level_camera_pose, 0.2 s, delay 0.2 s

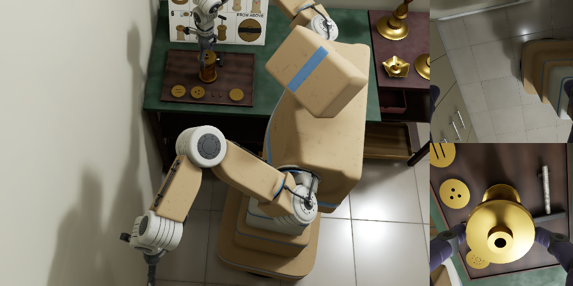R -42 1283 1011, 0 100 0, 33 0 94, 65, tips 0 -42 145, 0 40 146. L -159 1138 217, 0 100 0, 22 0 98, 126, tips 0 75 146, 0 -74 147. Base. Camera 1432, -1 90 44, 100 1 0
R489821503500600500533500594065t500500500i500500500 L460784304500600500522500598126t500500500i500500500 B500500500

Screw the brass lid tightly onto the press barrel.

R490826503500600500533500594051t500535490i500453482
